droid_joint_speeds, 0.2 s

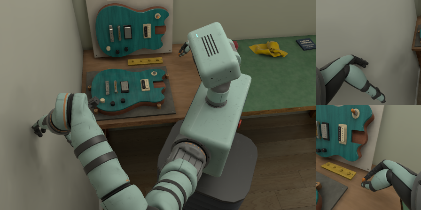R joints 5 16 68 95 65 -87 33, 313 -629 96, 55 31 -78, 51 -86 2, 0, tips 12 31 105, 14 48 106, 5 37 57. L joints 17 123 21 108 144 -94 60, 346 343 544, 0 0 -100, -100 0 0, 81, tips 13 10 103, 18 -89 104, 4 -90 105. Torso joints 395. Base. Camera -67 665 1223, 24 -60 -76, -92 -39 2

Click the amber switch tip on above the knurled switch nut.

[-0.01, -0.06, 0.18, -0.70, 0.22, 0.55, -0.72, 1.00, 0.006, 0.002, -0.002, 0.000, 0.000, 0.000, 0.000, 0.000, 0.000, -0.01, 0.00, 0.00, -0.01, 0.00, 0.00, -0.01, 0.00, 0.000, 0.000, 0.000, 0.000, 0.000, 0.000, 0.000, 0.000, 0.000, -0.001, 0.000, 0.000, 0.00]
